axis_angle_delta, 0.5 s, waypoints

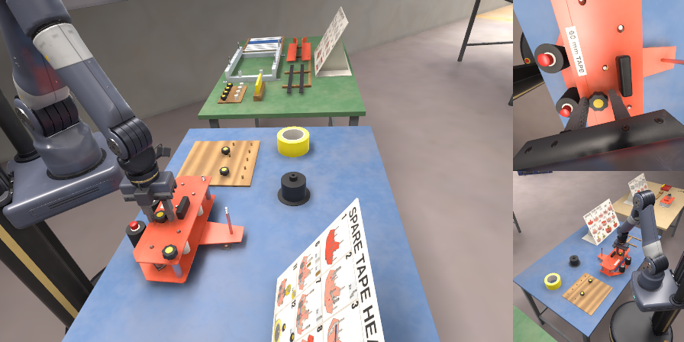R 198 -323 107, 0 0 -100, 83 -56 0, 39. Base. Camera 159 -918 625, 38 70 -61, 84 -53 -9

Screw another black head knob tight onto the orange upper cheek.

position: 0.0 0.1 0.0; rotation: 0.03 0.01 -1.00 1.6; gripper: 0.0
base: 0.0 0.0 0.0
